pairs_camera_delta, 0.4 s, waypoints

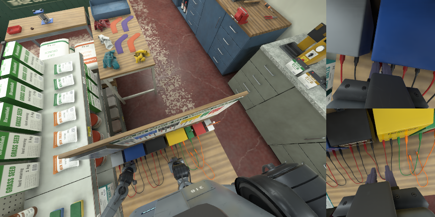R 77 366 762, -6 19 98, 94 -31 12, 26. L -256 450 892, -12 2 99, 94 -31 12, 11. Base. Camera 1060, 0 -36 -93

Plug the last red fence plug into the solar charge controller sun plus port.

R: position x=+0 y=-1 z=+0 | L: position x=+3 y=+4 z=-1 rotation rx=-0.5 ry=+0.0 rz=+0.0 grip=-11
